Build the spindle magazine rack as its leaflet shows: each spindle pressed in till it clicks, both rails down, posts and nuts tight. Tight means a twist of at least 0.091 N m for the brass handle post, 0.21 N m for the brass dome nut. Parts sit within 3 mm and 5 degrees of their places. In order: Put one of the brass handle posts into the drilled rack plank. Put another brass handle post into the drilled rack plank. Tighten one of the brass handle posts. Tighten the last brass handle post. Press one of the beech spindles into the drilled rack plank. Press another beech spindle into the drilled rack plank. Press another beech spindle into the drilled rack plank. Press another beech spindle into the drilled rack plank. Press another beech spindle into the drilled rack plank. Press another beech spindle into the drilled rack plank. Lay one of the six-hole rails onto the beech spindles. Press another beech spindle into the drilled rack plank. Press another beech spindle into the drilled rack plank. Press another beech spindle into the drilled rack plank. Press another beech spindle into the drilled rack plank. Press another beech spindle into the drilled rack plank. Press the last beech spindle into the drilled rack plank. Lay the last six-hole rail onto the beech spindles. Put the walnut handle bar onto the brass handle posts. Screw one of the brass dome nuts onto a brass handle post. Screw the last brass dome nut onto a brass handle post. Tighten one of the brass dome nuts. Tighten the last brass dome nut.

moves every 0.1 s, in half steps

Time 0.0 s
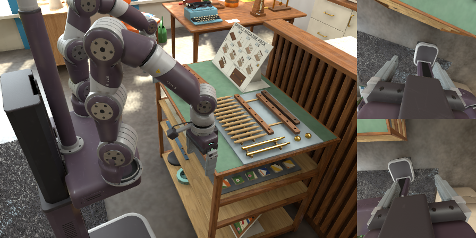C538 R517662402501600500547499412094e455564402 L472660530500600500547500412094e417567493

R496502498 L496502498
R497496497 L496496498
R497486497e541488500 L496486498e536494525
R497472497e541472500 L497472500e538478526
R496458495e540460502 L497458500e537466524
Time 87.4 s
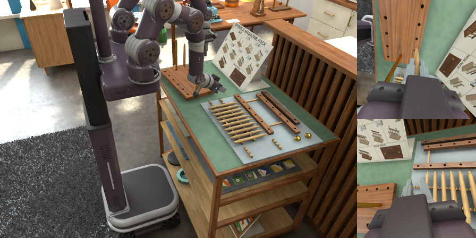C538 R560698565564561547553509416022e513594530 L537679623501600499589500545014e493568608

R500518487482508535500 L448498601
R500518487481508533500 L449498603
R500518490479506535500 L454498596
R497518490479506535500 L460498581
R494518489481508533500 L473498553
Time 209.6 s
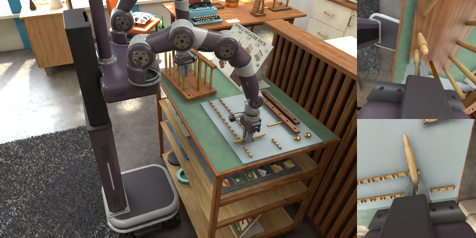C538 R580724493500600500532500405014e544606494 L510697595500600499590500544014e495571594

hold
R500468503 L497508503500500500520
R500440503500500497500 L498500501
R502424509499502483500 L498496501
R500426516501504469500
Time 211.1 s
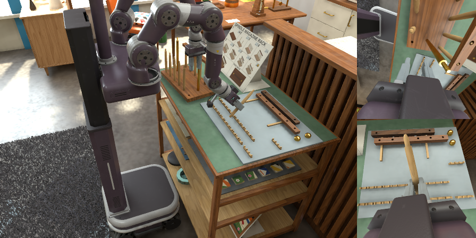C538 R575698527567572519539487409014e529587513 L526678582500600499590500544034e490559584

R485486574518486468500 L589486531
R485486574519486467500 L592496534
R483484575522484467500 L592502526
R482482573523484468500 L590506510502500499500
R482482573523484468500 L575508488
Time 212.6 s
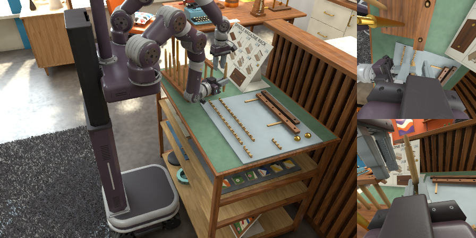C538 R564688572579500562562500421014e517619536 L555680584500600499590500544034e504574585

hold
hold
L516502462
R498498501 L531504427
L533502422503500500500
L523500443
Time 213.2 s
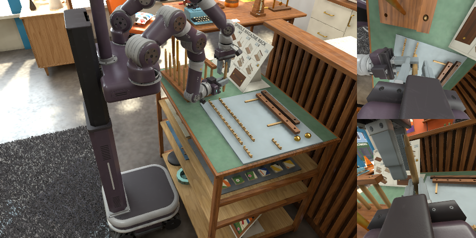C538 R564688572579500562562500421014e517619536 L560680573500600500590500544034e507578579

L512500470
hold
hold
L496498501499500498466
hold
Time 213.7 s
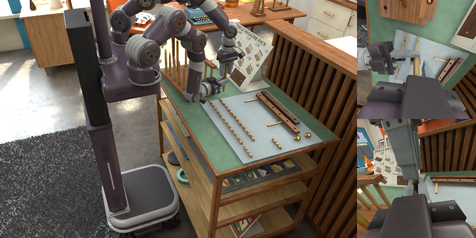C538 R564688572579500562562500421014e517619536 L562681569500600500590500544034e507580577

R499498498
hold
R500498500500500500520
hold
hold
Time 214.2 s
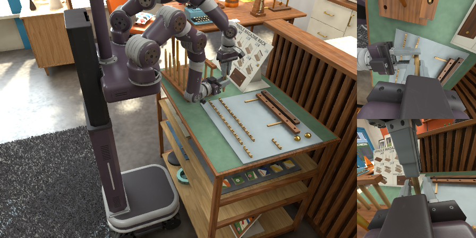C538 R564688572579500562562500421034e517619536 L562681569500600500590500544014e507579577

R497498500
R493498498
R472498481
R457498465498500501500 L495498504
R467498462492502506503 L484498525
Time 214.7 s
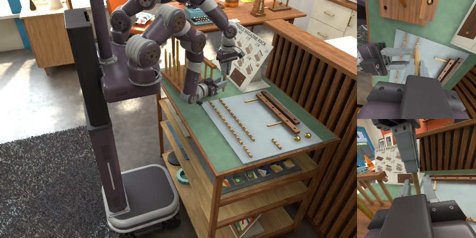C538 R559688568579502562562500421035e516619535 L561681570500600500590500544014e507579577

R491498466484504513500 L469496548
R507496464478508518500 L445492562
R512494460473510521500 L422488560
R512494457470508524500 L404488536
R509494454470508527500 L394490511
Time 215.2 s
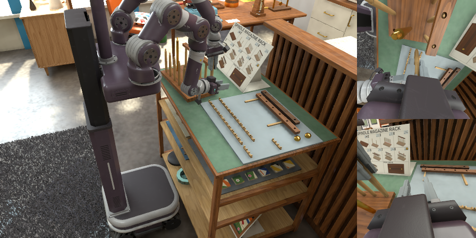C538 R561687558579529554557493418037e519604531 L544679582501600500590499544014e499568584

R510494451470508527500 L390494491
R511494453471508528500 L392498484
R511494453473508530500 L406500485
R509492454474508528500 L424500489
R508492453474506531500 L454500493500498503500
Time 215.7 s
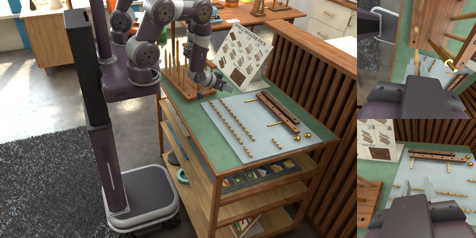C538 R564686546571559538555487417037e520584523 L520678579501600501590499544014e488559582

R507492454474506531500
R508490453475506533500 L496500498
R508490453478506533500
R505488452478504533500
R502490452479504535500
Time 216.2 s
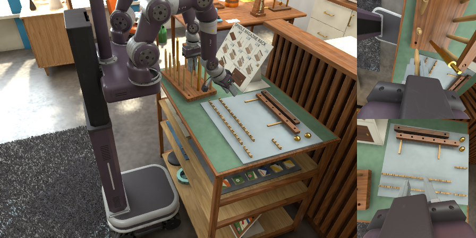C538 R566684534552583521556486418037e519570516 L520679579500600500589500545014e488559582

R504488453480504536500
R505488455482504535500
R504488461485504530500
R505490468489502524500
R503492472492502522500
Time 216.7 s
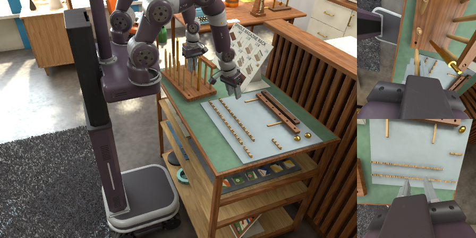C538 R567682524528596508557490419037e521564511 L520679579500600500589500545014e488559582

R502490470493502523500
R501488463491502530500
R502486458491502533500
R501488463491502530500
R500490474493502523500
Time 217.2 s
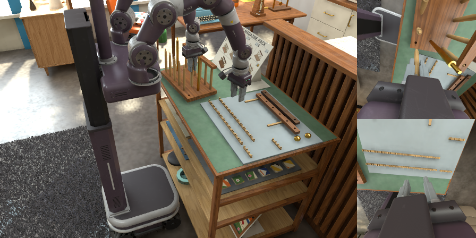C538 R568679515503600501557499418037e525565507 L520679579500600501589500545014e488559582

R499494486
hold
R497498500500500500500
hold
hold
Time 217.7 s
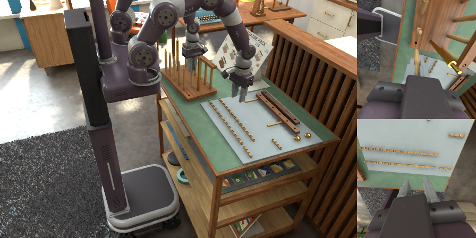C538 R568679513500600500557500418037e527566506 L520678579500600500590500545014e488559582

L489518509
L480536516497500500500
L480550513
L489552509499500498500
L495546504
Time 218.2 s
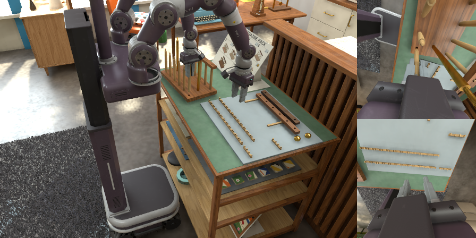C538 R568679513500600500557500418037e527566506 L517689582500600499590501545014e493565584

L497536500
L497532500
L497528500
L497524500
L498518501
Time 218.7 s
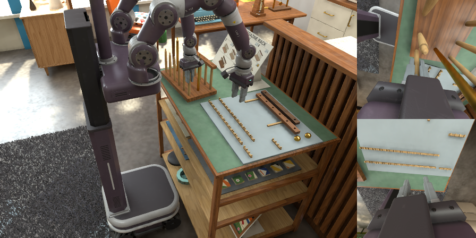C538 R568679513500600500557500418037e527566506 L517697582500600499590500545014e497572583

L498514501
L498514501
L498516501
R500500503
hold
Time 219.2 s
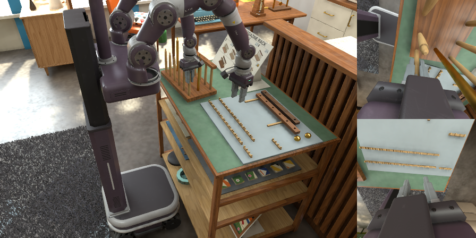C538 R568679513500600500557500418037e527566506 L517697582500600500589500545014e498573584

hold
R487502474 L498506501499500498520
R473506444 L498498501
R461508419500502500500 L497494500
R451508404
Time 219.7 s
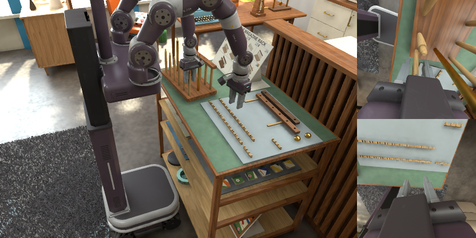C538 R563681501500600501556501417037e525564500 L517697582500600499589500545034e497572584

R446508397500504500500
R447510396498508501500 L499496496
R450512396497510500500 L511486478
R450512396497510500500 L520472458
R449512398498510501500 L516442456
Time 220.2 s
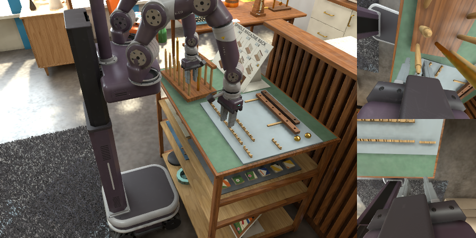C538 R550684474500600501550501414037e521563483 L519693576501600499589500545034e496570580

R446512394498512501500 L507414464
R445510396497514500500 L495396481
R446510397497514500500 L484398500501502502500
R447510399497512500500 L471416534
R450510396498510501500 L457438565
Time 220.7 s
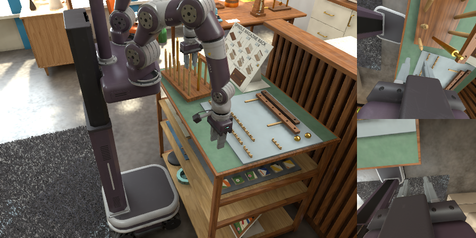C538 R537687447500600501541501409037e515565465 L516670576501600500590499544034e482553580

R450510396498510501500 L448458585
R447512396497510503500 L444470593
R449512398496508501500 L444476593
R449510395497506500500 L443476595
R449510395497504500500 L443474595
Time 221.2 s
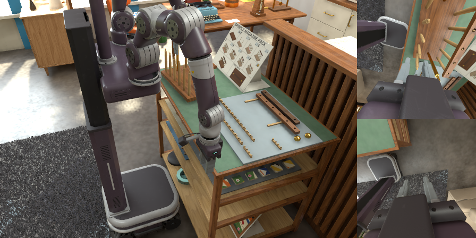C538 R524690420500600501534501406037e506571448 L503662600501600499590499544034e469545592

R450510396 L443474595
R449510395 L444474596
R449510395 L444476593
R450510396497498500500 L451480583
R453510399497496500500 L460484565
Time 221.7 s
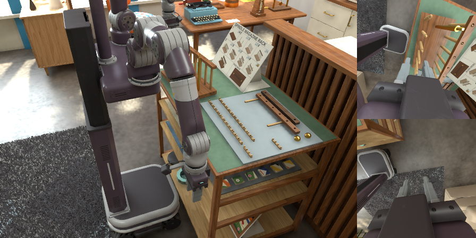C538 R511694393500600501535501406037e496580433 L491656622501600499590499544034e458542599

R457510411498502501500 L476490540
R465506428498508501500
R480502459
R493500485
R497498500
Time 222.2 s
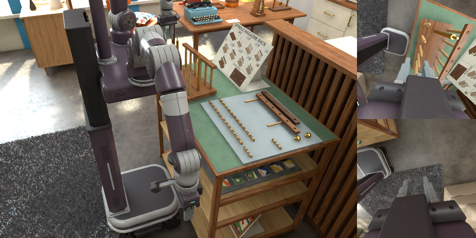C538 R506695380500600501532501405037e491588427 L489655625501600500590500544034e456541601

hold
hold
hold
hold
L500500503
hold
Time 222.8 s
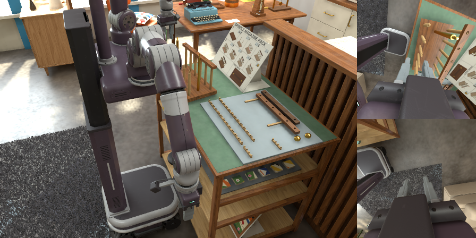C538 R505695381500600500532500405037e491588427 L489655625500600500590500544034e456541601

hold
L500500503
hold
B499499503
B497498510
B494495522
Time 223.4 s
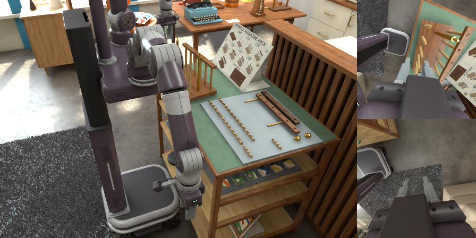C538 R508695381500600500534500406037e492588427 L487655626500600500589500546034e455541600

B491492534
B489489545
B486486555
B484484564
B482482571
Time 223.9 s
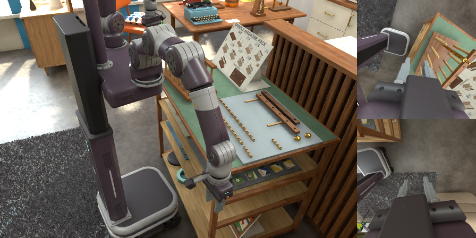C538 R532695388500600500551500414037e506588430 L466655624500600500579500561034e440541594

B481481578
B478480582
B479480581
B479480581
B481480580
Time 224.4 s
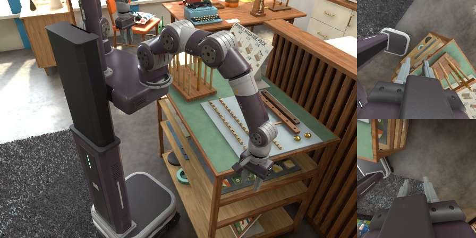C538 R564694408500600500573500432037e526585440 L432655614501600500558499582034e416541578

B482481574
B484481569
B485483562
B487487552
B489490543
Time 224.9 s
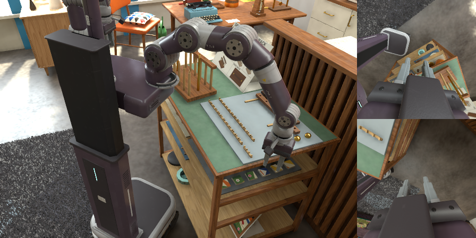C538 R587695429499600500587500450037e542585452 L412655600500600500538500593034e403541561

B493493531
B495495520
B498498509
B499497508
B497494516
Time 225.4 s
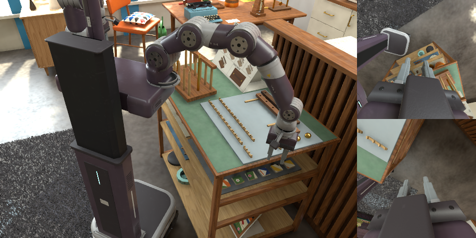C538 R592695436500600500590500456037e546585457 L407655597500600500532500595034e399541555

B495489528
B493485540
B491481550
B490478560
B489475567
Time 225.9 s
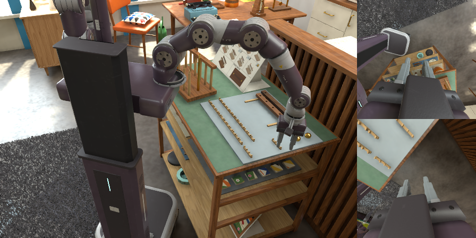C538 R607695456500600500596500472037e557585467 L397655582500600500515500599034e397541542

B488473574
B488471579
B488470580
B487469583
B487470580
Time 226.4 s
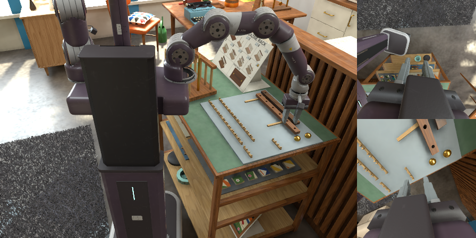C538 R623695496500600500600500501037e573585492 L386655556500600501486500599034e398541519

B487471577
B488473572
B490476566
B491478558
B492481550
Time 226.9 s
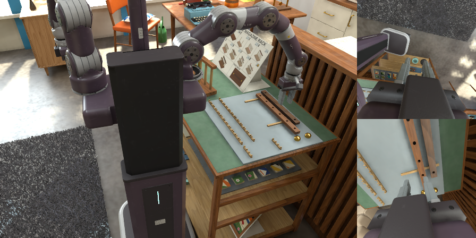C538 R629696531499600499597501525037e581588518 L384655533500600500463500593034e404541500

B494485539
B496490527
B497495516
hold
hold
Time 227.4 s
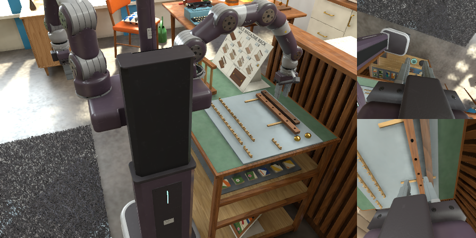C538 R628695541500600500595500531037e581588527 L383655526500600501457500590034e407541493

hold
hold
hold
R500526510
R502552519
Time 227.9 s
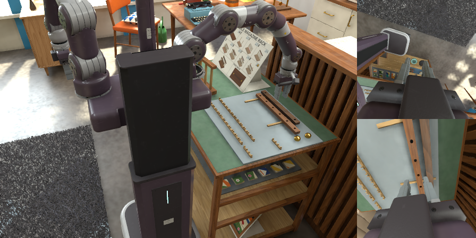C538 R628699543500600500595501531037e582590527 L383655526500600501457500590034e408541493

R501568514500498500500
R501572507
R498564501
R497554500
R499542498
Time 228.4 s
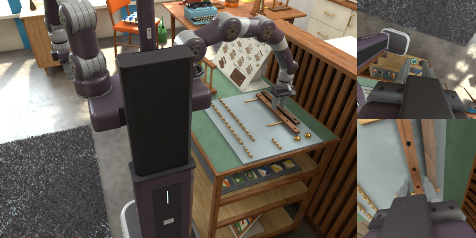C538 R628716544499600500595501532037e585605529 L383655526500600501457500590034e407541493

R499536498
R499528498
R497522500
R497512500
hold
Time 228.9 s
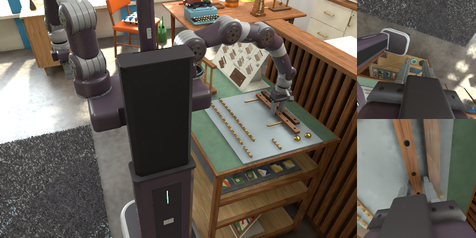C538 R628722544499600500595501532037e585611530 L383655526500600500457500590034e407541493

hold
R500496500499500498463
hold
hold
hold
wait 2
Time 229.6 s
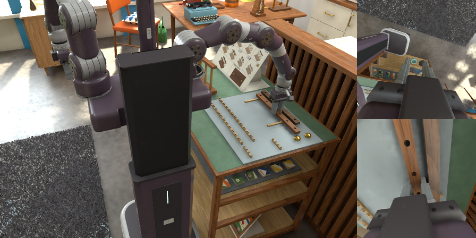C538 R628722544500600499595500532025e585611530 L383655526500600500457500590034e407541493

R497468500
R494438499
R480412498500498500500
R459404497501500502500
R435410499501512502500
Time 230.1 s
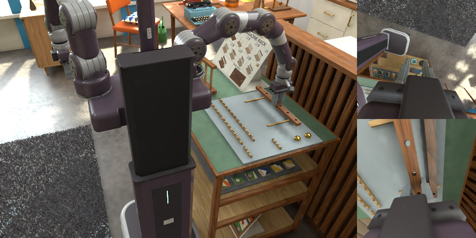C538 R625706544501600500595499533026e582595529 L383655526500600500457500590034e407541493

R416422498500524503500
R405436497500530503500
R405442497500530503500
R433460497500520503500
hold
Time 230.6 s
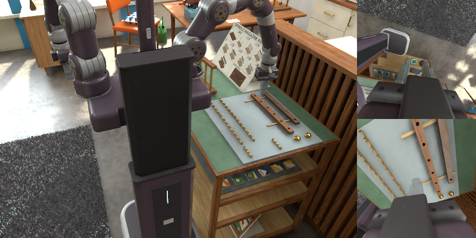C538 R604690544501600500599499511000e570573529 L383655526500600500457500590034e408541493

hold
hold
R518504501500492500536
R538510500500484500500
R555516502500476500500
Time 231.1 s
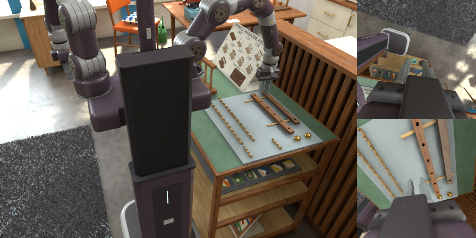C538 R608691544500600500599500516034e572575529 L383655526500600500457500590034e408541493

R562518501500472500500
R560518501500478500500
R550514501500484500500
R528506500
hold
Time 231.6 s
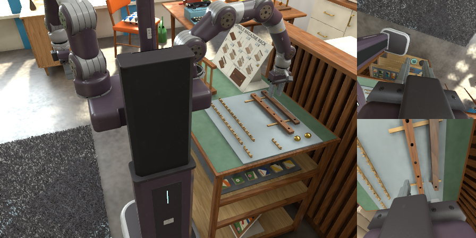C538 R621696544499600500594501533036e579585529 L383655526500600500457500590034e407541493

hold
hold
R499544498500500497500
R499588498
R496602498
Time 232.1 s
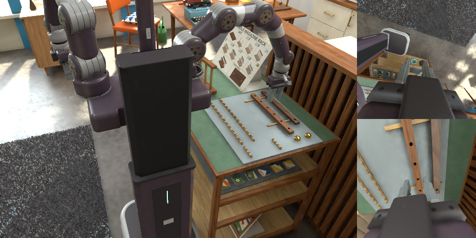C538 R621704544500600500594500533036e581592530 L383655526500600501457500590034e408541493

R497584500
R497560500
R496542498
R499528498
R499522498
